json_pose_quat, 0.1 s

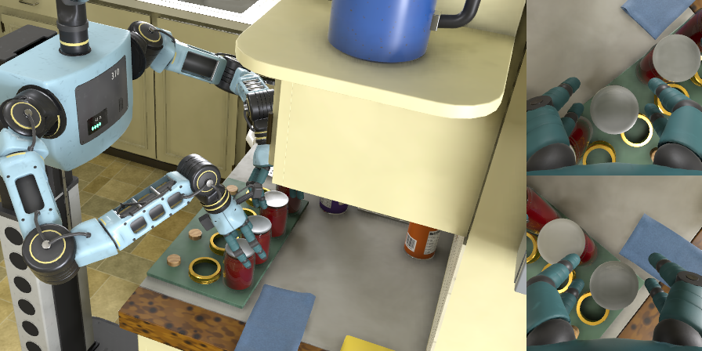R 516 -87 121, 38 32 -87, 63 -77 0, 82, tips 19 -49 131, 19 49 131, -19 49 132, -19 -49 131. L 517 98 121, 37 -31 -88, -65 -76 0, 81, tips 19 48 131, 19 -49 132, -19 -49 131, -19 50 131. Base. Camera 905 -1123 1041, -28 78 -56, 93 37 7
{"right": {"position": [0.516, -0.087, 0.121], "rotation": [0.087, -0.910, -0.325, -0.241], "gripper": 0.082, "thumb": [0.019, -0.049, 0.131], "index": [0.019, 0.049, 0.131], "middle": [-0.019, 0.049, 0.132], "ring": [-0.019, -0.049, 0.131]}, "left": {"position": [0.517, 0.098, 0.121], "rotation": [0.085, 0.909, -0.334, 0.234], "gripper": 0.081, "thumb": [0.019, 0.048, 0.131], "index": [0.019, -0.049, 0.132], "middle": [-0.019, -0.049, 0.131], "ring": [-0.019, 0.050, 0.131]}, "base": [0.000, 0.000, 0.000]}

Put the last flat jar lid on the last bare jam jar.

{"right": {"position": [0.516, -0.086, 0.121], "ring": [-0.019, -0.049, 0.132]}, "left": {"thumb": [0.019, 0.049, 0.131], "index": [0.019, -0.049, 0.131]}}
